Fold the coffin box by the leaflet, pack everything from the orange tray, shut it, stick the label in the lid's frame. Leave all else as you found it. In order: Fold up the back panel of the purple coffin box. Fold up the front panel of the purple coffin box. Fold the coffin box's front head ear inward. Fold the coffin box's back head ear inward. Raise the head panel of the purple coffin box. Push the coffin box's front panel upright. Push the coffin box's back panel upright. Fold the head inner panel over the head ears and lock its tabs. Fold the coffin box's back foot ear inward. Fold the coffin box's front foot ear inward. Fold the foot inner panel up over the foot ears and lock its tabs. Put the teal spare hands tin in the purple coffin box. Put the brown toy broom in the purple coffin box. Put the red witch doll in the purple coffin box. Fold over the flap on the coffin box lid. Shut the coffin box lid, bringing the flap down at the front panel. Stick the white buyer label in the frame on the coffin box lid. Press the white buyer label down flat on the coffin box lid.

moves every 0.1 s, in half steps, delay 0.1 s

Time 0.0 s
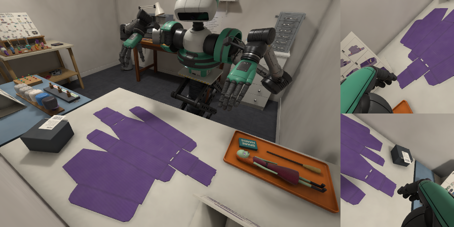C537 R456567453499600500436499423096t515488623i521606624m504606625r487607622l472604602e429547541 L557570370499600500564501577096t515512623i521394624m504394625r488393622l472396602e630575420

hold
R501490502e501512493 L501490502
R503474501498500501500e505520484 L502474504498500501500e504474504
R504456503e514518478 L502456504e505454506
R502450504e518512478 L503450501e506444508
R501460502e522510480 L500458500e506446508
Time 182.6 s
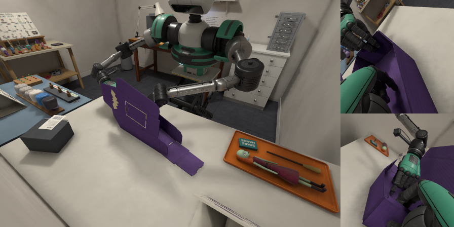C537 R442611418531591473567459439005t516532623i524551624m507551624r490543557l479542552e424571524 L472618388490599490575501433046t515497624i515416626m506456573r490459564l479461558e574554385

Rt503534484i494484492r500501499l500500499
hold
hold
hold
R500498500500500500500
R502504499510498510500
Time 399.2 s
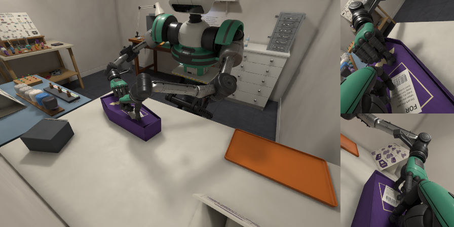C537 R451604411528583453544445429000t508549621i519541622m506544570r490541563l478540557e429579533 L462605386488599496560504420032t515486607i516423608m506456574r490460566l479461560e556573395

Lt502495499
Lt502494498
hold
Lt502493498
Lt502493498
L492510513t502493498
Lt502492497
L492508513
L491506514t502492497
L491504514
hold
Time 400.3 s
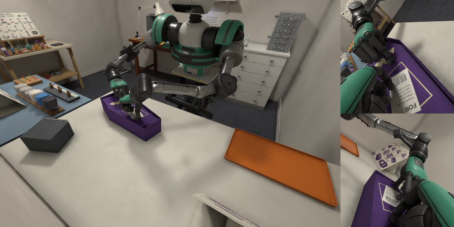C537 R451604412529583453544445429000t508549621i519541622m506544570r490541563l478540557e429579533 L462605387488599497559505420028t516483607i516423608m506456574r490460566l479461560e556573395

L493502510504500502500
L493500510507502502500
L494498509508502504500
L494496509508502504500
L494496509509502506500t501495496
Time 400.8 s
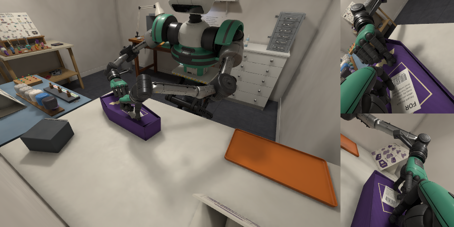C537 R451604412529583453544445429000t508549621i519541622m506544570r490541563l478540557e429579533 L463605387486599500559508420028t516483607i516423608m506456574r490460566l479461560e556573395

L494496509
hold
L493498510
hold
Lt500497497
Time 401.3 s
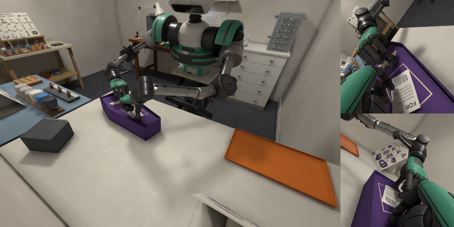C537 R451604412529583453544445429000t508549621i519541622m506544570r490541563l478540557e429579533 L463604386484599502558511420027t517482607i516423608m506456574r490460566l479461560e556573395

hold
L494498512504500502500t500498497e505500496
L494496512505498504500
L493494510
L491492512t500499498
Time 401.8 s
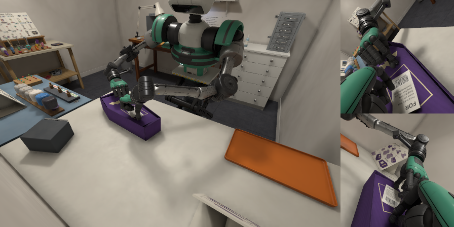C537 R451604412529583453544445429000t508549621i519541622m506544570r490541563l478540557e429579533 L463603387483598503559513420027t516482606i516423608m506456574r490460566l479461560e557573394

L491494512500500500500
L490496513498500497500
L491498512494500495500t500499498
L490498513492500493500
L490502513491500492500t499500498
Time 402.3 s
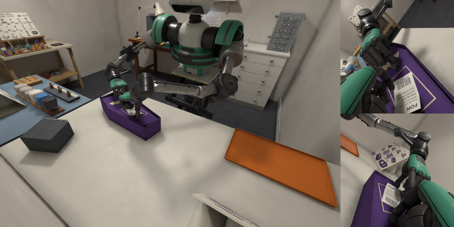C537 R451604412529583453544445429000t508549621i519541622m506544570r490541563l478540557e429579533 L462601388486599499560508421028t517482606i516423608m506456574r490460566l479461560e557572394

L490502513490500490500
L490504510492500493500t499500499
hold
hold
hold
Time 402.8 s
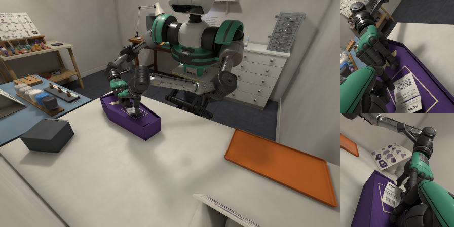C537 R451604412529583453544445429000t508549621i519541622m506544570r490541563l478540557e429579533 L462601388491599493561500421029t517484607i516423608m506456574r490460566l479461560e555570394

R502520499498500497500 L493508508494500495500
R502522499494498495500 L490508510486498488500
R502522499491498492500 L490508513481498484500
R502522499491498492500 L488510514480498483500t499499498
R500522497491498492500 L488512511480498483500
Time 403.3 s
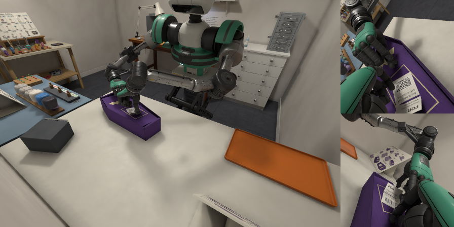C537 R451604412532580448543439433000t508549621i519541622m506544570r490541563l478540557e431582534 L461601389499598482562487423029t516484607i516423608m506456574r490460566l479461560e552567394

R500522497492498493500e514518502 L490514510480498483500
R500522497495500496500 L490516510481498484500t498499498
R502520496499500498500 L490516507484498485500
L492516506490500490500
hold
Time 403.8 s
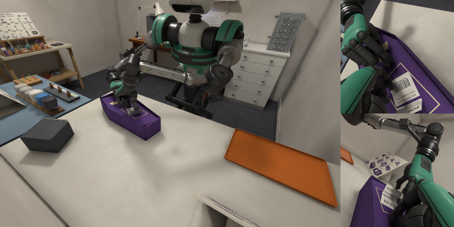C537 R451604412534575444541434437000t508549621i519542622m506544570r490541563l478540557e433584535 L461601391513593465561465429029t516483607i516423608m506456574r490460566l479461560e547563395

Lt498499499
L496514498
hold
hold
R502516496
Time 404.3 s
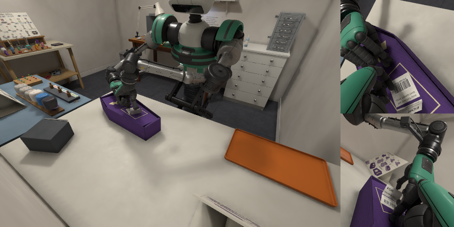C537 R451604412535575444541434437000t508549621i519542622m506544570r490541563l478540557e433584535 L460601391513592464561464429029t516484607i516423608m506456574r490460566l479461560e547563395

R502512496
R500510497
R500506497
R499504498
R500500500
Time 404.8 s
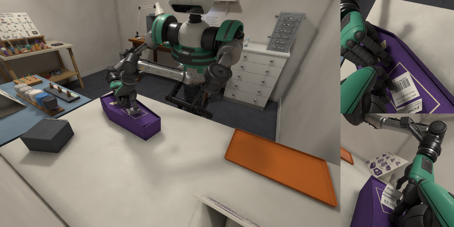C537 R451604412535576445541435436000t508549621i519542622m506544570r490541563l478540557e433584535 L461601390513592464561464429030t516484607i516423608m506456574r490460566l479461560e547563395

R498496501
R511480514502502499500
R535460537504508499500i499501500
R553456541508514501500t508503500i499500500 Lt500499499
R555470524511518504500t508504500i500499500e470428530 Lt501500499
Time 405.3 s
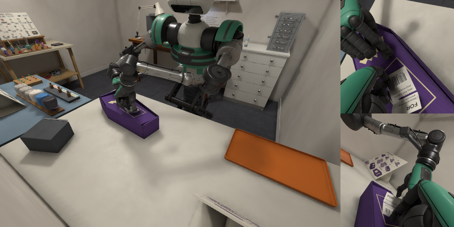C537 R457597418531578446537438431000t507549622i518542622m506544570r490541563l478540557e430577542 L460602391513593465560465428027t514482606i516423608m506456574r490460566l479461560e546564395

R548486501514520505500t508505499i500498499m500500499r500500499l500500499e467430502
R542494493514520505500t508494503i499508503 Lt501501500
R542494493512518503500m500500501r500500501l501499501 Lt501502501
R541494495511518502500t507498501i500504501
R540494493511518502500t507494502i500506502
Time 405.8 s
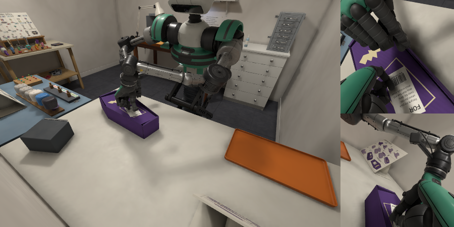C537 R468596417519585450527447420000t508548622i518544623m506544571r490541563l479539557e425567541 L460603391513593465560465428029t516483607i516423608m506456574r490460566l479461560e547564395

R543496491514524505500t506498501i500502501m500500501r500500501l500500501
R550496487516532505500t506499501i500503502m500500499r500500499l500501499
R552496483516538505500i501502501m500500498r500500498l500501498
R547498483514540505500t505494502i500507502m500500499r500500499l500500499
R540502483511540504500m500500501r500500501l500499501
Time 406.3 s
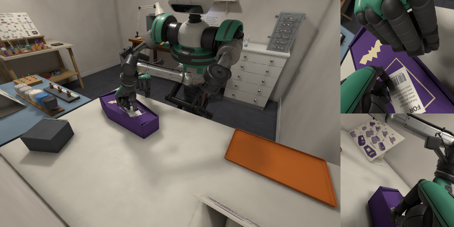C537 R479595414503591458503458409000t508547622i519544623m506544570r490541562l478540556e433585528 L460603391513593465560465428029t516483607i516423608m506456574r490460566l479461560e547564395

R534504485507540502500m500500503r500500503l500499502
R529506486504540502500i500507502m500500503l501500502
R525508487502540503500t504496501i501507502
R522510486501542504500m500500501
R519510486500542503500l500500501e554532442
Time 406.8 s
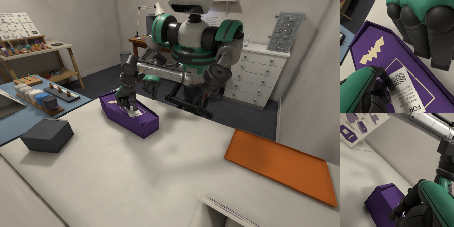C537 R485597410487591462472460413000t509546621i520544623m506544573r490541565l479539559e447598512 L460603391513593465560465428029t516483607i516423608m506456574r490460566l479461560e547564395

R518512487500540503500t503498501i501506502
R516510485500540503500i501505502m500500499r500500499l500500499
R516510485498540501500
R516510485498542501500i501506502
R516512485498540501500m500500499
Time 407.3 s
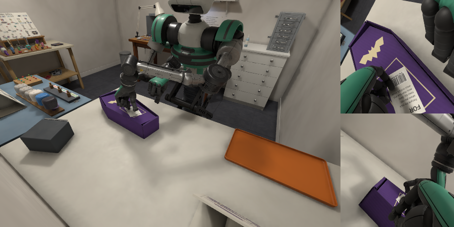C537 R488599407476591466446458427000t509547621i520545624m506544572r490541564l479539558e461604499 L460603391513593465560465428029t516483607i516423608m506456574r490460566l479461560e547564395

R516510485500540503500
R512506489501528502500t502497501e536498461
hold
R499500498500502500500
hold
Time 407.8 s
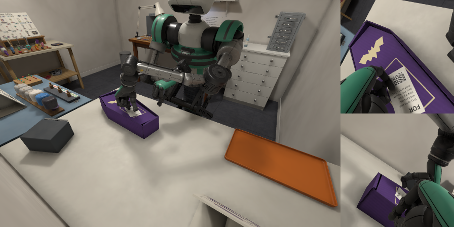C537 R490601405469591472433458439000t509546621i520545624m506544572r490541564l479539558e469604491 L460603391513593465560465428029t516483607i516423608m506456574r490460566l479461560e547564395

Rr500500499
Ri501505502m500500499l500500499
hold
hold
hold
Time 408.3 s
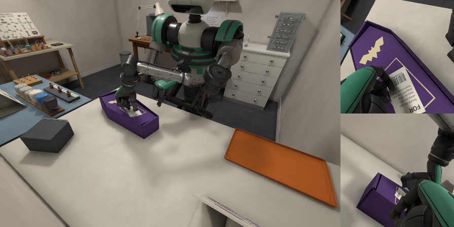C537 R490601405469591472433458439000t509545622i521548625m506544571r490541563l478539557e469604492 L460603391513593465560465428029t516483607i516423608m506456574r490460566l479461560e547564395

R496498501t502500500i501500500r500500499 L502496499504500502500
R491500502502500499500t501491502i499508502r499500500 L503492498508500507500
R490500503503500498500t499466504i498529504m500500502r500500501l500500501 L504490495510500507500
R491500502502498496500t500450502i498551501m500500503r500500502l500500502 L505490496512502509500
R491498502502498496500t502452498i498547497m500500503r500500502 L502492496512502509500
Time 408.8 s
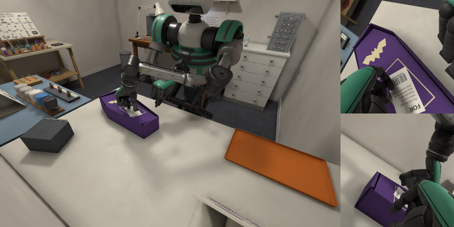C537 R488601406471592473433460438042t509507626i520586629m506544573r490541564l478539558e468604492 L460601390507596472561474426029t516483607i516423608m506456574r490460566l479461560e549565394

R490498500t503470496i497531494r500500502 L503494498510502507500
R490500503503500498500t503487497l501500501 L502496496510502507500
R490500503503500498500t502496499 L505498496510502507500
R490500503503500498500i499503499 L504500495510502507500
R490498500t501500500i499503499 L504500495512502509500
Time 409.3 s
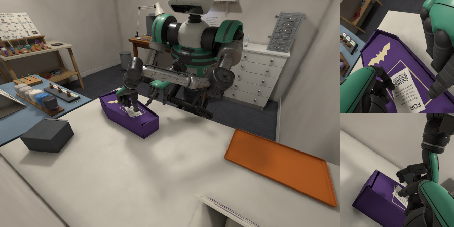C537 R485601406473593475432463437072t513487622i517604625m506544574r490541566l479539559e467604493 L461600389501598481561484423029t516483607i516423608m506456574r490460566l479461560e552567394

R490498500503498498500i499503499 L502504496512500509500
R491500502t501500500 L505506496510500507500
R490500503502500496500 L505506496510502507500
R490502503t501500501i499500500 L504506495510502507500
R490510500502500499500 L504508495512502509500
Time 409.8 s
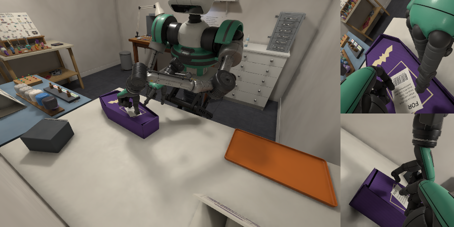C537 R483601406475594476432466436073t514487623i516606624m506544574r490541566l479539559e466604494 L461602388494599490561496421029t516483607i516423608m506456574r490460566l479461560e554570394

R493520498 L502508496509502508500
R495522496 L503508498510502507500
R496518498 L502506496510500507500
L503504498506500505500
hold
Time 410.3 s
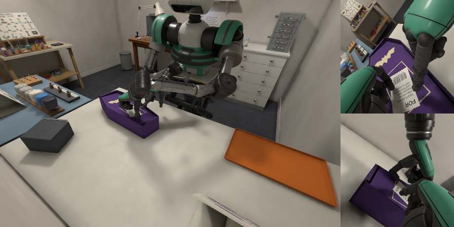C537 R481605406475594477432466435072t515488623i515606624m506544574r490541566l479539559e465605497 L462604388488599497561505421029t516483607i516423608m506456574r490460566l479461560e556573395

hold
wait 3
L501498502
hold
hold
hold
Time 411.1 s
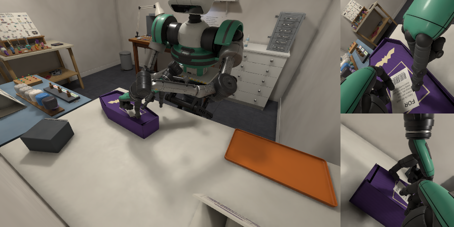C537 R482605406475594477432466435072t515488623i515606624m506544574r490541566l479539559e465605496 L462603388488599497560505420029t516483607i516423608m506456574r490460566l479461560e557573394

Li504506504m499502492
hold
Li504512496m499502493
Li503512495m500502496
Li502512495
Li501510494
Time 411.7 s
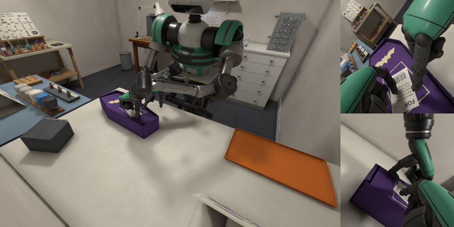C537 R482605406475594477432466435072t515488623i515606624m506544574r490541566l479539559e465605496 L462603388488599497560505420020t516483607i522438606m505460565r490460566l479461560e557573394

Li500510493
Li500509493
Li499508492
Li499508492
Li499507492
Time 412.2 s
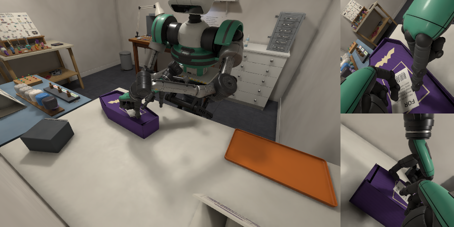C537 R482605406475594477432466435072t515488623i515606624m506544574r490541566l479539559e465605496 L462603388488599497560505420012t516483607i521452594m505460564r490460566l479461560e557573395

Li499506491
Li499506491
R500506500 L503500500i499505491
R500514500 L505504504i500504491
R497522500 L505508504i500503491
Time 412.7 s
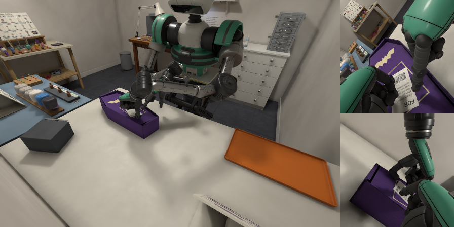C537 R481607406475594477432466435072t515488623i515606624m506544574r490541566l479539559e465605497 L463604388488599497560505420008t516483607i520462579m505460564r490460566l479461560e557573394

R498520501 L502508503i500503491
R500518500 L501508502i500501492
R500514500 L500508503i500500494
R500514500 L500506503i500498496
R498514501502500499500 L498508504i500498496
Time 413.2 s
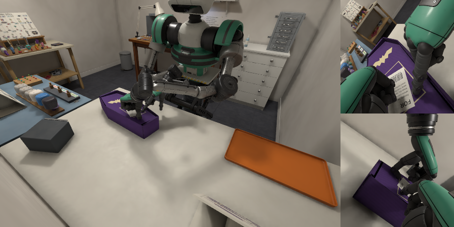C537 R482610406474593476432464436074t515488623i515609622m506544574r490541566l479539559e465606499 L463605389487599497560505420007t515483607i520462568m505460564r490460566l479461560e558574395

R497514500 L495508504i500497497
Ri501495502 L495508506i501497497
Ri501494502 L493508508i501497497
Ri501493503 L492508509
Ri501492503 L492508509i500499499
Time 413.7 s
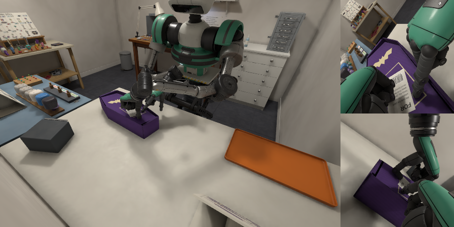C537 R482610406474593475433464436074t515488623i515610622m506544574r490541566l479539559e465606499 L462605390488599496561505421010t516484607i521458563m505460564r490460566l479461560e557574395

Ri501491503 L493508510
Ri501490504 L493508510
L491510512
Ri502489504 L491510512
Le500498500
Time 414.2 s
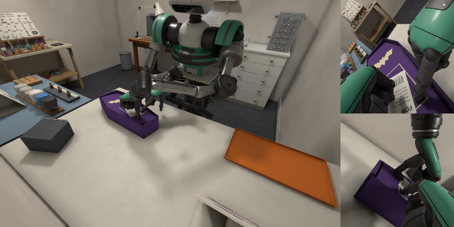C537 R481610406473593475432463436074t515488623i514609622m506544574r490541566l479539559e465606499 L461605391488599496561504421012t515486607i521458563m505460564r490460566l479461560e556574395

Ri503488504
Ri503488504
Ri504488504
Ri504487504
R500514500i504487505 L494510509503502500500
R502516499
R503518498i504486505 L493510510
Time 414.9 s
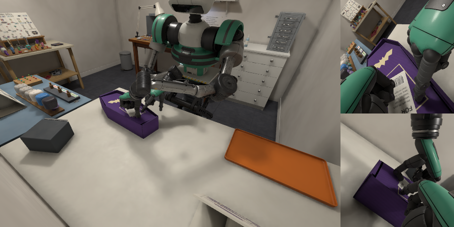C537 R481610406473593474432463437074t515488623i514609622m506544574r490541566l479539559e465606500 L461605392487599496560504420012t515486608i521458563m505460564r490460566l479461560e557573395

Ri504485505
Ri504484505 L492508509
hold
Ri505484505 L493506508
L494506509
Ri505485505 L494504509
hold
Ri505485505 L493502508506502501500
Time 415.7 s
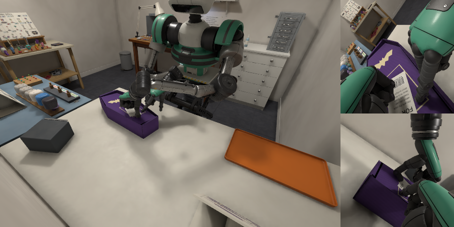C537 R481610405472592474432462437072t515488623i514606623m506544574r490541566l479539559e465606499 L461605392488599496560505420013t515487608i521458563m505460564r490460566l479461560e556573395

L493500508507502502500
L493500508
L496498508505500504500
L496496508506502505500
Ri505484505 L495496506509502506500
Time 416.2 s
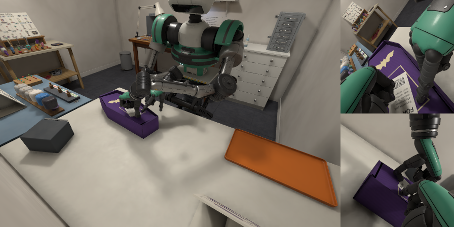C537 R481610405472592474432462437073t515488623i515606623m506544574r490541566l479539559e466606500 L461604392485599500559509420013t515487609i521458563m505460564r490460566l479461560e557574395

hold
Ri506483505 L495498506504500502500
hold
hold
L496498508
